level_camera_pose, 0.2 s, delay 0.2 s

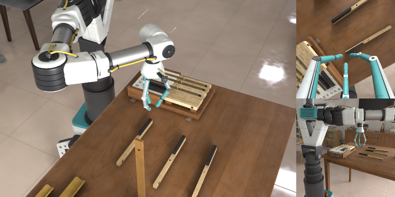R 1 924 1026, -1 100 -3, -100 -1 0, 28, tips 0 -17 199, 19 11 200, -19 11 200. Base. Camera 1764, -1 66 75, 100 2 0
R500731506499600497400499500028t500500500i500500500m500500500 B500500500

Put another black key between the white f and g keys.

R493732496499600499405500532028
